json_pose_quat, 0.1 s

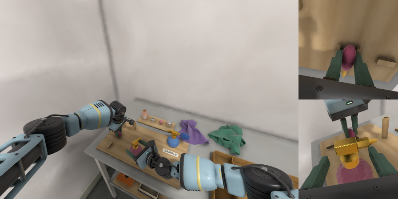R 484 156 81, 54 80 -25, 83 -56 1, 75. L 589 292 41, 4 14 -99, -96 27 0, 23. Base. Camera 117 14 649, 81 13 -57, 16 -99 0
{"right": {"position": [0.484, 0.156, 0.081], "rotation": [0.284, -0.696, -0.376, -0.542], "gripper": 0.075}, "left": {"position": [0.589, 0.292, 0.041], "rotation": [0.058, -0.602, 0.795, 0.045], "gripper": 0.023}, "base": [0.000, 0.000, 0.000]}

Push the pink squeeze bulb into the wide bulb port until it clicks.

{"right": {"position": [0.485, 0.156, 0.082], "gripper": 0.035}, "left": {"position": [0.579, 0.286, 0.063], "rotation": [0.059, -0.556, 0.828, 0.037], "gripper": 0.013}, "base": [0.000, 0.000, 0.001]}
